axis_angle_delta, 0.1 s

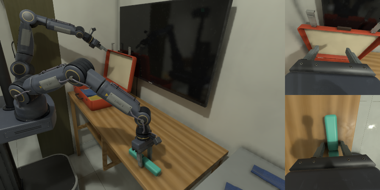R 434 -674 21, 2 -14 -99, -99 -13 0, 52. L 637 207 405, 82 2 -57, 2 -100 -1, 91. Base. Camera 64 -1089 581, 57 72 -39, 80 -60 6

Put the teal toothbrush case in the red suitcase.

right position: 0.0 0.0 0.1; rotation: 0.12 0.12 0.99 0.5; gripper: 4.9
left position: 0.0 0.0 0.0
base: 0.0 0.0 0.0
